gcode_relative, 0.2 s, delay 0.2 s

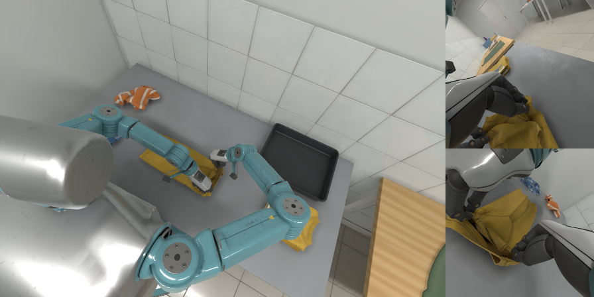R 459 -170 832, 0 -6 -100, 8 100 -6, 0, tips 14 40 125, 21 49 125, 4 48 124. L 326 -162 833, 0 -6 -100, 8 100 -6, 0, tips 15 -38 126, 22 -51 126, 7 -50 125. Base. Camera 101 -290 1692, 46 14 -88, 42 -90 7

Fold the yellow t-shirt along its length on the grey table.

T1 G91 G1 X1.8 Y14.7 Z16.8 A-1.5 B-0.2 C-0.1 S0.0
T2 G91 G1 X1.7 Y14.7 Z16.0 A-1.7 B0.1 C0.0 S0.0
